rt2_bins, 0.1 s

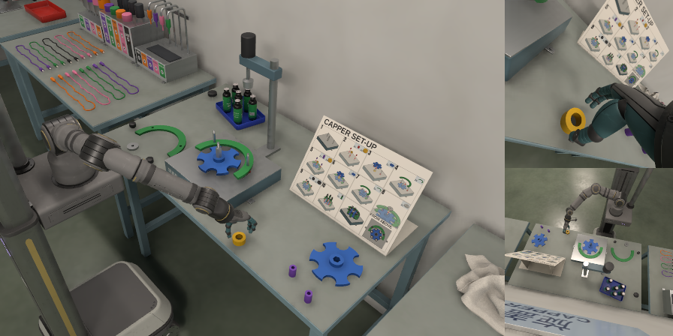R 352 -490 44, 0 0 -100, 94 -35 0, 57, tips 13 5 105, 20 74 105, 5 74 105. Base. Camera -267 -1204 1082, 53 56 -63, 73 -68 1

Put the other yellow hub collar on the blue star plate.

0 128 128 123 128 128 128 93 128 130 128 128 127 128 128 128 128 128 128 128
